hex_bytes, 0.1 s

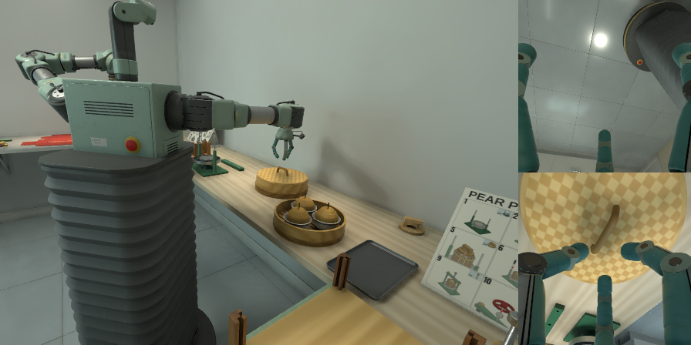R 140 310 1263, 0 100 0, -80 0 -60, 40, tips 0 -28 147, 24 14 146, -24 14 147. L -641 140 1191, 0 100 0, 99 0 -15, 142, tips 0 82 147, 71 -41 147, -71 -41 147. Base. Camera 490, 2 30 95, 100 -5 0

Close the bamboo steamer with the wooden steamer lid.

8068008CB7FF8017F2B72800800800800800800800800800800800800800800800000800800800800800800800800800800800800
